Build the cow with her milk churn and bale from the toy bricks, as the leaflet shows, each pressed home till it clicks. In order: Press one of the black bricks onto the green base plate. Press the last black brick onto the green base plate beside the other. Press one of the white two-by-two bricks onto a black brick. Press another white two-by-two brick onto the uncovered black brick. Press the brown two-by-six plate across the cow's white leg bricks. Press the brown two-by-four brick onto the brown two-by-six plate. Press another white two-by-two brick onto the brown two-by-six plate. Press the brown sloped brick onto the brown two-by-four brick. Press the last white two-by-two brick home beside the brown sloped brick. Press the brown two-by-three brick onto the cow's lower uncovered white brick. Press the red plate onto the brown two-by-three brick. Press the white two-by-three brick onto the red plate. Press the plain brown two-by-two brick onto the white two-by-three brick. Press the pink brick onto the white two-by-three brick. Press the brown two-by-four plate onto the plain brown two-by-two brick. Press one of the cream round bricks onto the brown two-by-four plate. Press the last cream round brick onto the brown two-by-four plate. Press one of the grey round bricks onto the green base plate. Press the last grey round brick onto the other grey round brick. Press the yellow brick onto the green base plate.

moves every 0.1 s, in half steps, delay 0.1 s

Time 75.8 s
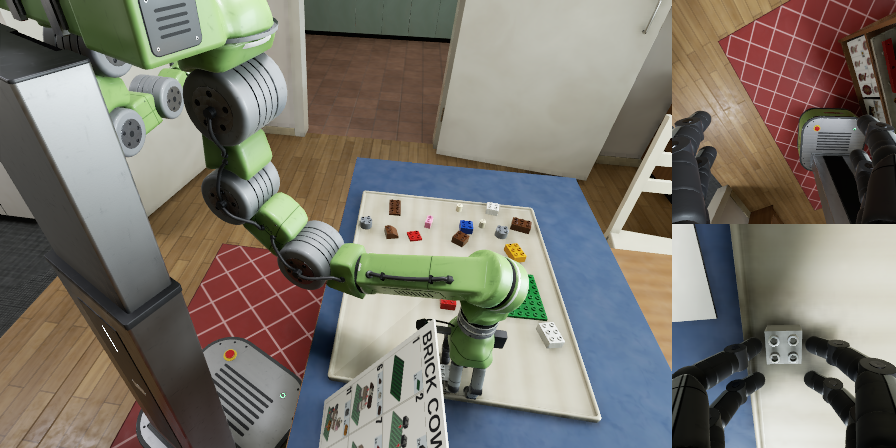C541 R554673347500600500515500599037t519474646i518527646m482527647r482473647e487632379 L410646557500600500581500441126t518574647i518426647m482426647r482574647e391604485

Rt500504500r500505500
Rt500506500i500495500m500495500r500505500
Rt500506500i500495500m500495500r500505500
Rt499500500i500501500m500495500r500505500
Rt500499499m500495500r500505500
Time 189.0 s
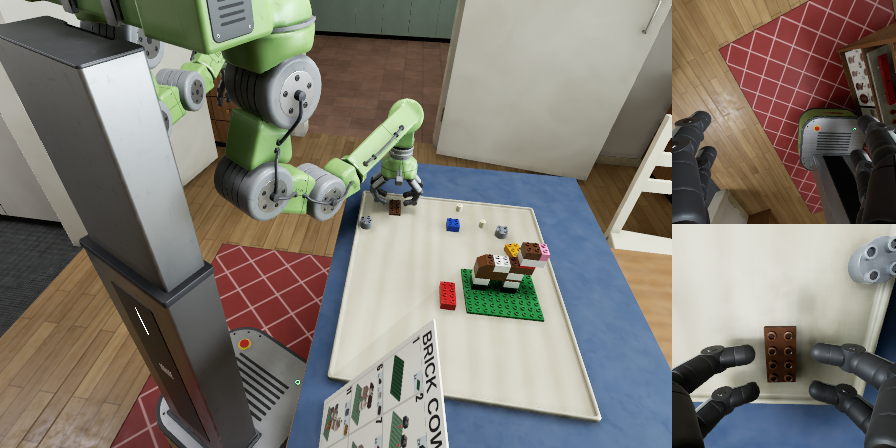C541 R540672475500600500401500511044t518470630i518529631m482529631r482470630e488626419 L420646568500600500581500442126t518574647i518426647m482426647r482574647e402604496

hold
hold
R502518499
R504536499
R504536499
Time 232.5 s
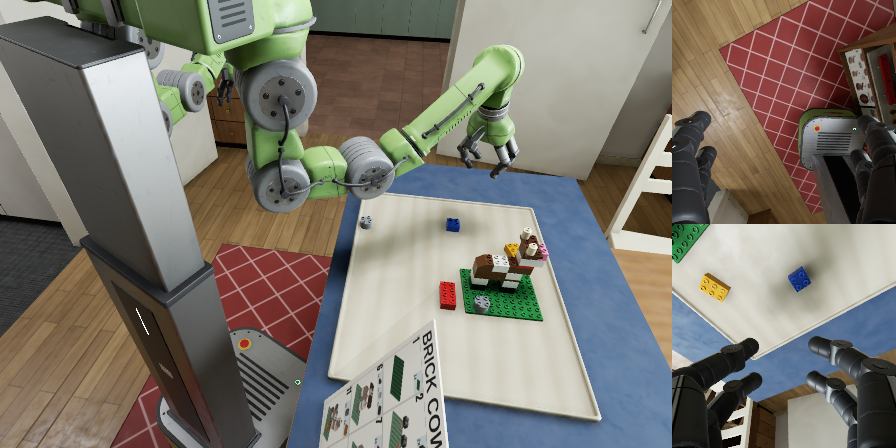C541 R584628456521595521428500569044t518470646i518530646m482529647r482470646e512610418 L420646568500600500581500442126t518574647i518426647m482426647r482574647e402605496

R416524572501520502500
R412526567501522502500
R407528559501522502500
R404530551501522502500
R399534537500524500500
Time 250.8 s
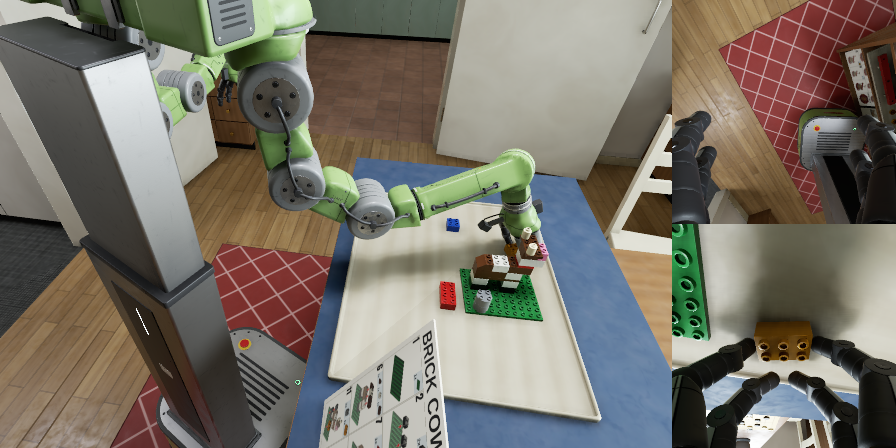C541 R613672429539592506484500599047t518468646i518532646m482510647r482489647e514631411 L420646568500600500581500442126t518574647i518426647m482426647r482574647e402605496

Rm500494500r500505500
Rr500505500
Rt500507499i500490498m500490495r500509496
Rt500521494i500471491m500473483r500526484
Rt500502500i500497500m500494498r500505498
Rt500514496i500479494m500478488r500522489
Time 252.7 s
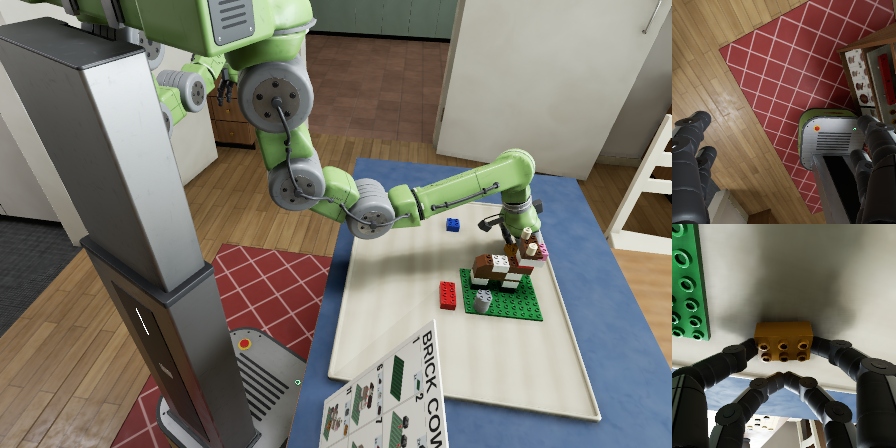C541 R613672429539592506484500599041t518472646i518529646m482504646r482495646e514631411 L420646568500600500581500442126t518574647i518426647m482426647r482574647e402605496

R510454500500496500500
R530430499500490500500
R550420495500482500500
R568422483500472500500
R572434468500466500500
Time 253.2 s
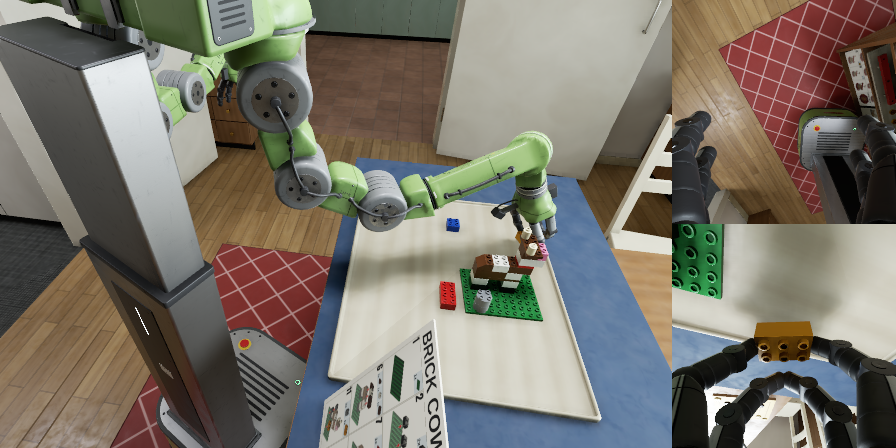C541 R619659429538592509477500597041t518472646i518529646m482504646r482495646e522624411 L420646568500600500581500442126t518574647i518426647m482426647r482574647e402605496

R565456446500462500500
R551478429500460500500
R531498414502460499500
R515508405501460497500
R497518400501460497500
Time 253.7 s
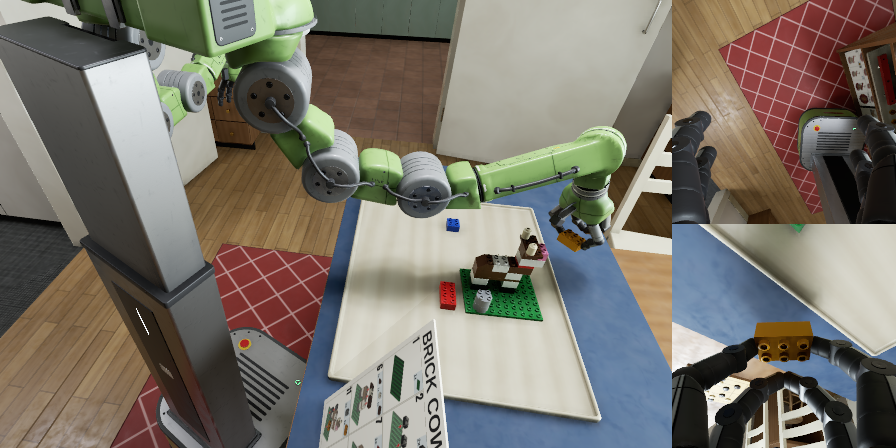C541 R634649415532592521446499584041t518472646i518529646m482504646r482495646e538610403 L420646568500600500581500442126t518574647i518426647m482426647r482574647e402605496

R485522399499460498500
R469528400500460500500
R458530406499460498500
R444534417499460498500
R436534430500460500500
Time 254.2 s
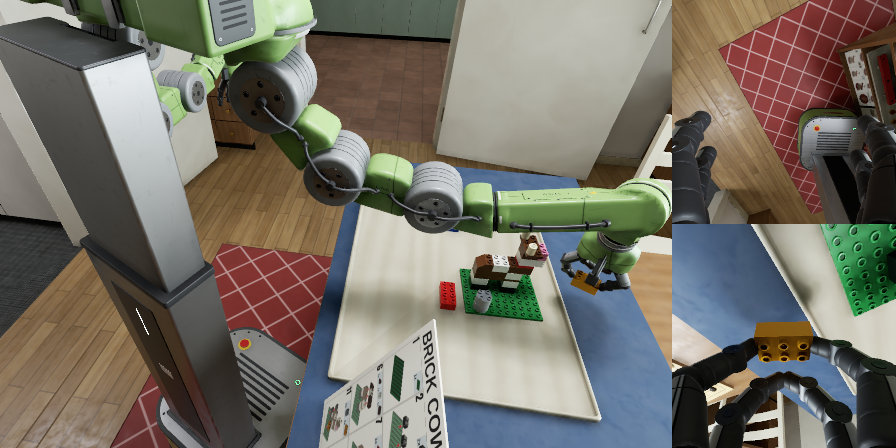C541 R629655390524592532420500560041t518472646i518529646m482504646r482495646e539607388 L420646568500600500581500442126t518574647i518426647m482426647r482574647e402605496

R426534449498458501500
R418536469498458501500
R416534494498460501500
R418528515500464500500
R431518527500472500500
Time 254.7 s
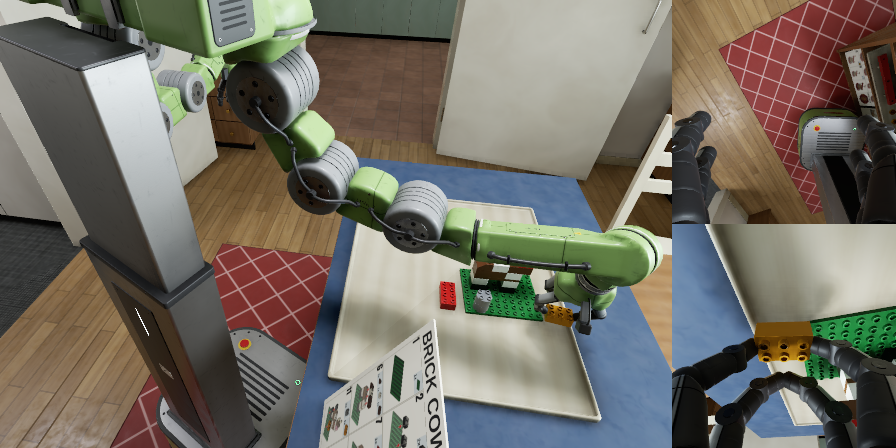C541 R610664379511592538404500528041t518472646i518529646m482504646r482495646e530612382 L420646568500600500581500442126t518574647i518426647m482426647r482574647e402605496

R448512530501478502500
R473510531
R492512527
R500510522
R500508514
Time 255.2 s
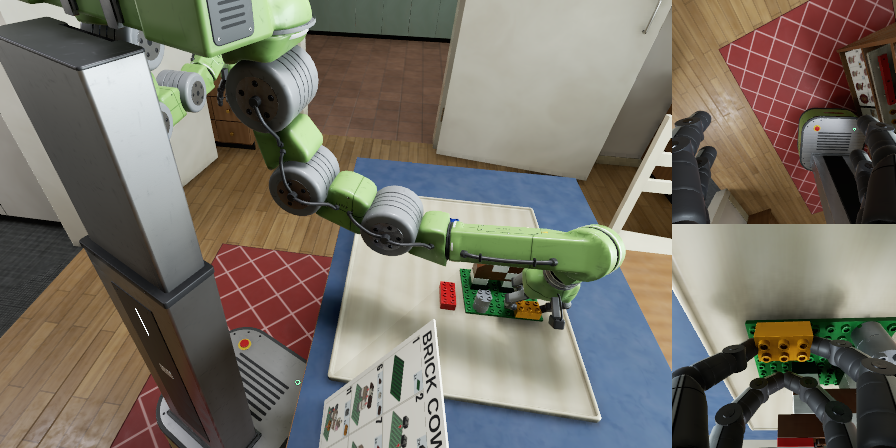C541 R599668387505592539401500513041t518472646i518529646m482504646r482495646e523618387 L420646568500600500581500442126t518574647i518426647m482426647r482574647e402605496

hold
R498502501500498500500
R497500499
hold
hold
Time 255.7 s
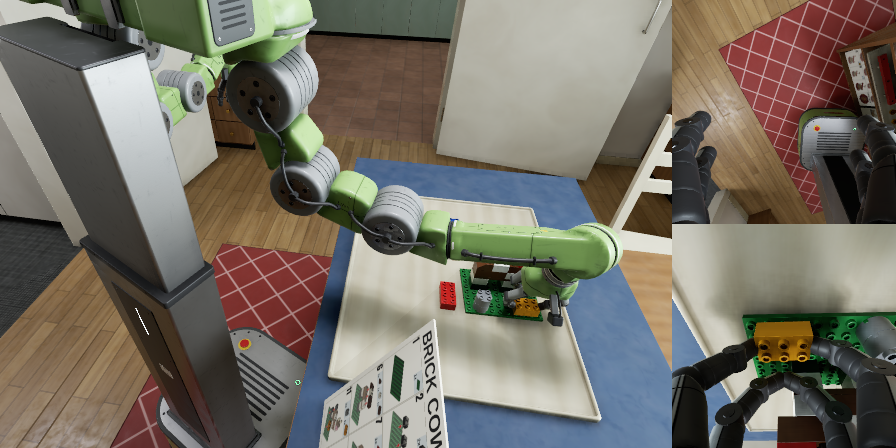C541 R599668388504592539401500512041t518472646i518529646m482504646r482495646e523618387 L420646568500600500581500442126t518574647i518426647m482426647r482574647e402605496

hold
R497502502500502500500
hold
R497504499
R497506499
R497510499
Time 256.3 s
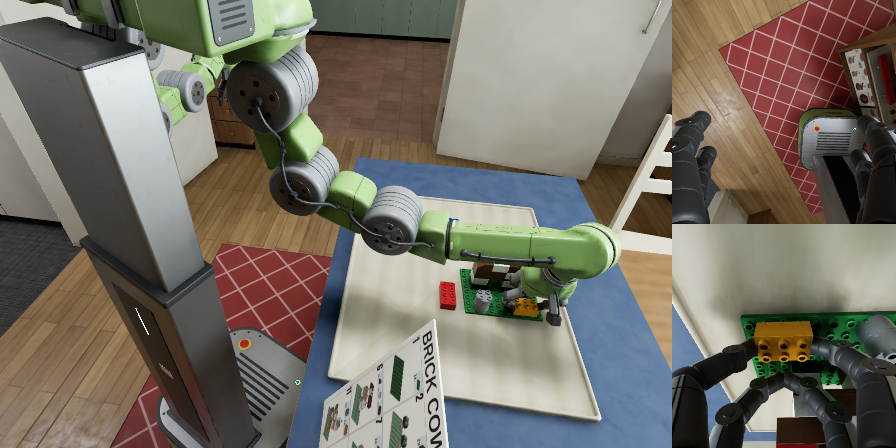C541 R599669388505592539401500513041t518472646i518529646m482504646r482495646e523618388 L420646568500600500581500442126t518574647i518426647m482426647r482574647e402605496

R497514499
R497520499
R496526501
R494532502
hold
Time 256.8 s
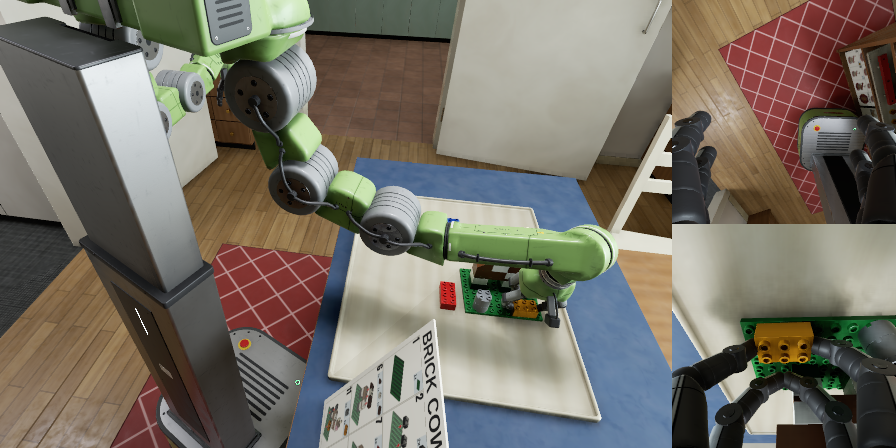C541 R599671388506592539401501513040t518472645i518529645m482504646r482495646e523619388 L419646568500600500581500442126t518574647i518426647m482426647r482574647e402605496

R494526502
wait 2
R496516501t500517495i500475492m500475485r500524486
R497508499t500501500i500499500m500499500r500501500
R498504501t500499500i500501500m500501500r500499500
R497502499t500499500i500501501m500501500r500499500
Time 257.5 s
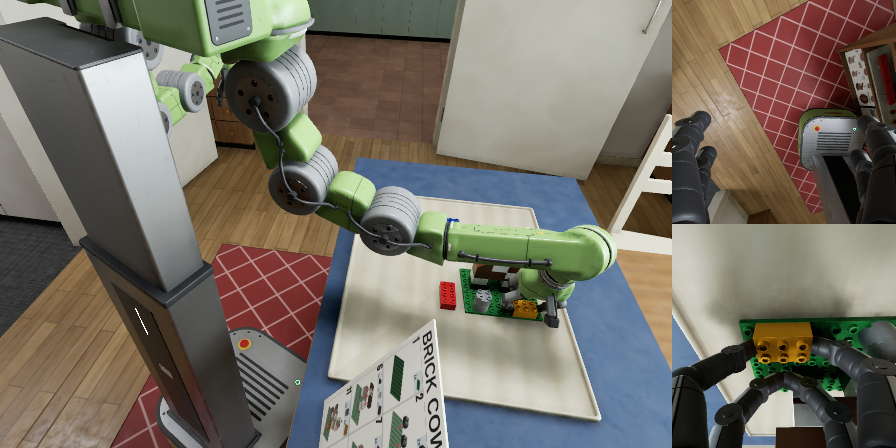C541 R599671388505592539401500513043t518471646i518530646m482505647r482493647e523619388 L420646568500600500581500442126t518574647i518426647m482426647r482574647e402605496

R497500499t500499500i500501500m500501499r500499499
R497498499t500498500i500501500m500502499r500498499
R497496499t500491500i500508500m500512499r500488499
R497494499t501485501i500514501m500522500r500477501
R497488499t501482501i500518501m500531501r500468501
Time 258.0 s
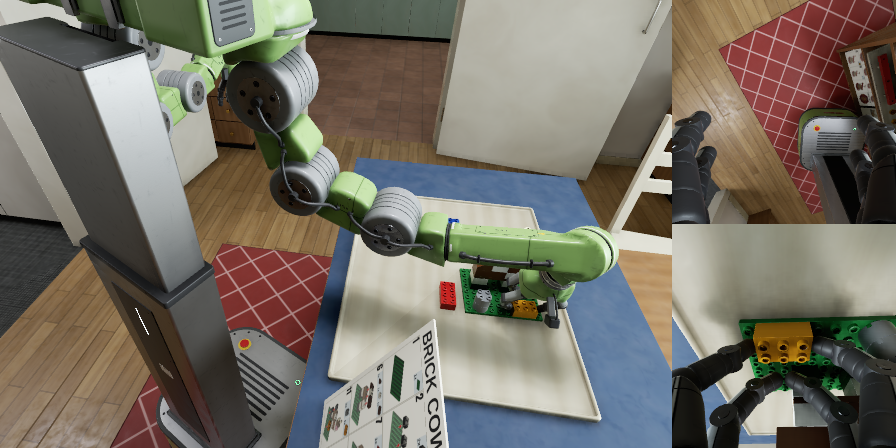C541 R599670388505592539401500513051t518466646i518533646m482510646r482489646e523619388 L420646568500600500581500442126t518574647i518426647m482426647r482574647e402605496

R498482497t500483500i500518500m500531500r500470500
R496480481t500490500i500510500
R494480466t500497500i500504499
R495472467t500502500i500498500m500505500r500496500
R495458475t500504500i500497500
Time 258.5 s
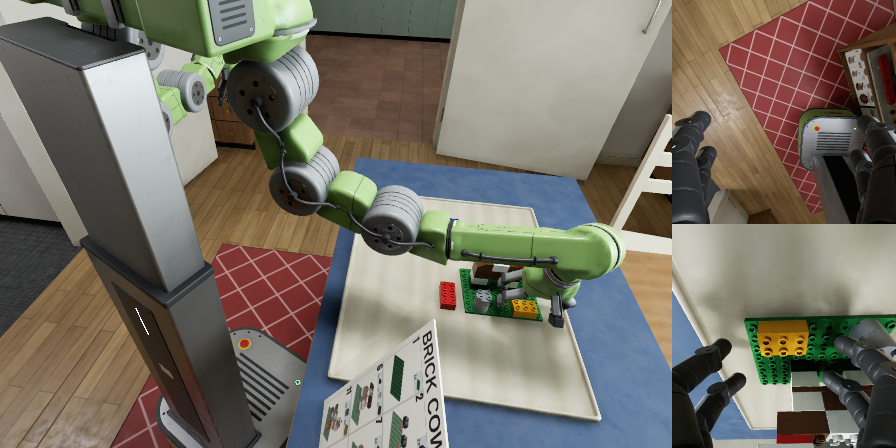C541 R598665384505592539401500513092t518446646i518553647m482547646r482453646e523616385 L420646568500600500581500442126t518574647i518426647m482426647r482574647e402605496

R493444461t500504500i500496500
R491438444t500504500i500496500
R491444436t500503500
R492458438
R493472451
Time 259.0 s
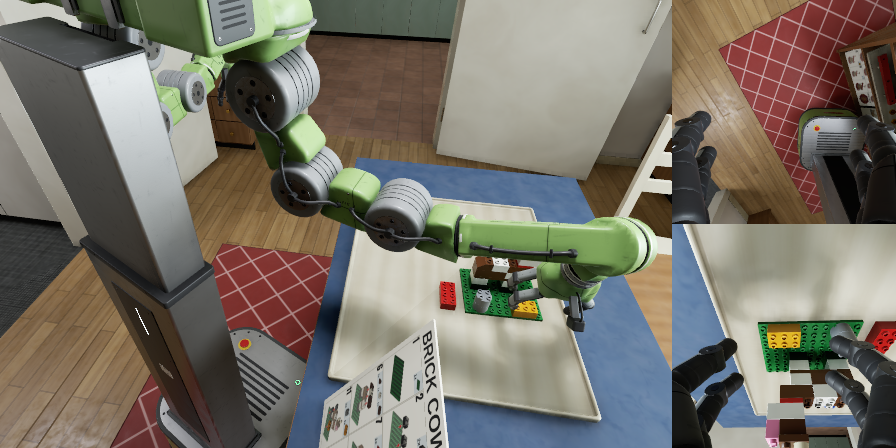C541 R597652372505592539401500513082t518451646i518549647m482548647r482452647e525607379 L420646568500600500581500442126t518574647i518426647m482426647r482574647e402605496

R495482467
R495492486
hold
hold
hold
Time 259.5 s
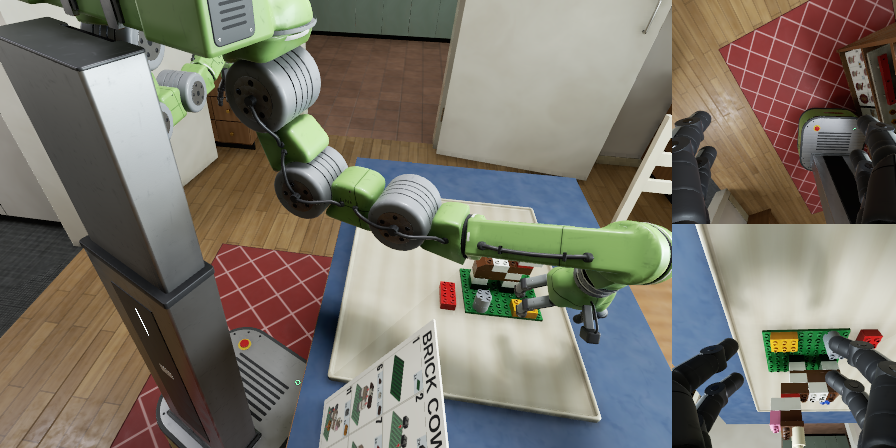C541 R596648366505592539401500513081t518452646i518549647m482548647r482452647e526604377 L420646568500600500581500442126t518574647i518426647m482426647r482574647e402605496

hold
hold
hold
hold
hold
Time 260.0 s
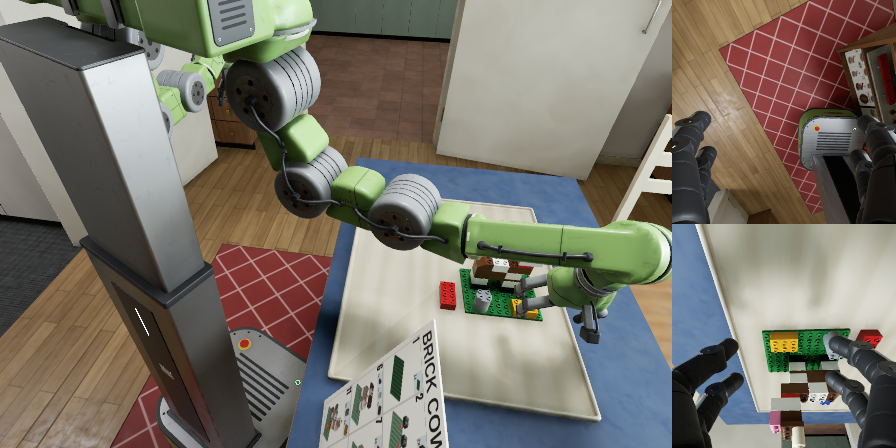C541 R596648366505592539401500513081t518452646i518549647m482548647r482452647e526604377 L420646568500600500581500442126t518574647i518426647m482426647r482574647e402605496

hold
hold
hold
hold
hold
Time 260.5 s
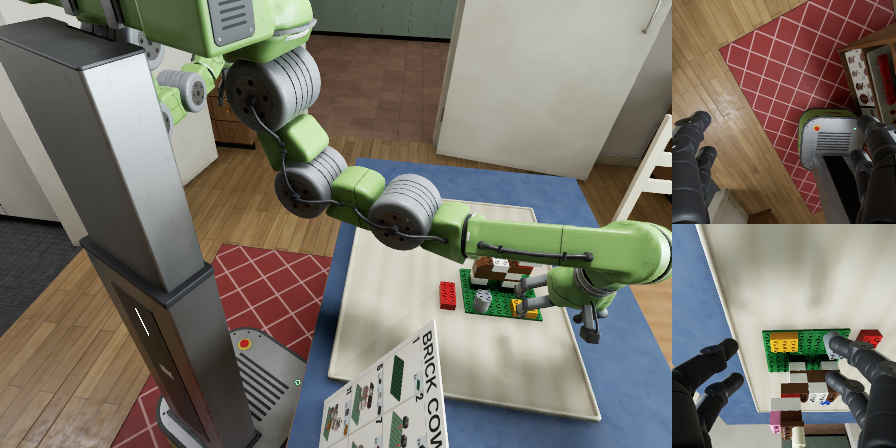C541 R596648366505592539401500513081t518452646i518549647m482548647r482452647e526604377 L420646568500600500581500442126t518574647i518426647m482426647r482574647e402605496

done
